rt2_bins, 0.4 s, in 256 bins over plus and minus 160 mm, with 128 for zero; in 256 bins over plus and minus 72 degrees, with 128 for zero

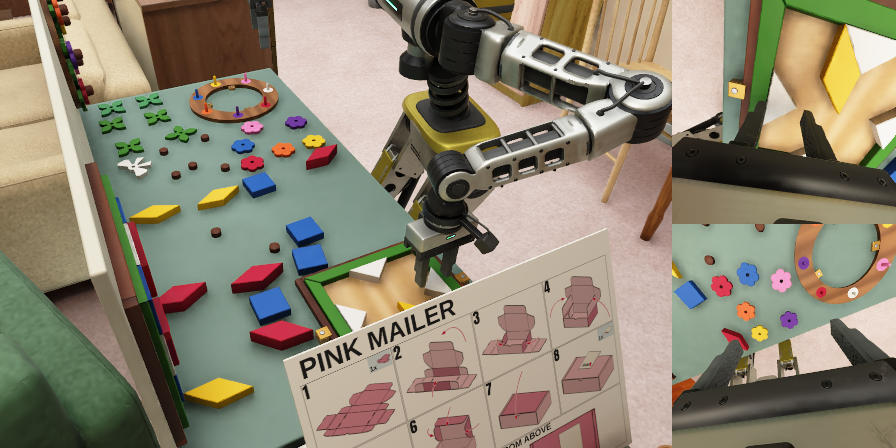R 359 -180 251, 0 0 -100, 0 -100 0, 110. L 177 464 52, 0 0 -100, 98 22 0, 44. Base. Camera 516 1053 731, -20 -73 -65, -96 26 0

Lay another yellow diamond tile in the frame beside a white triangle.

0 128 128 128 128 128 128 0 182 88 140 122 126 144 142 128 128 128
